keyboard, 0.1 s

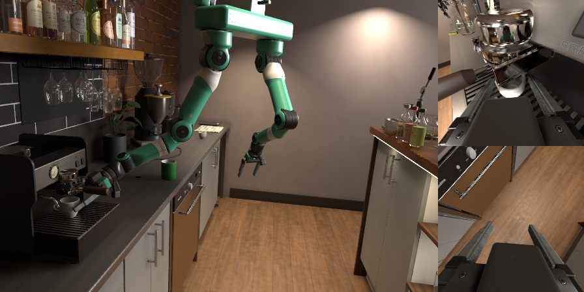R 180 559 1794, -17 90 40, 92 0 39, 80. L -470 469 1076, -57 42 -70, -78 0 63, 77. Base. Camera 1471, 1 22 97, 100 -5 0

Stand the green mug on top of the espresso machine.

L> d8 r1 w10
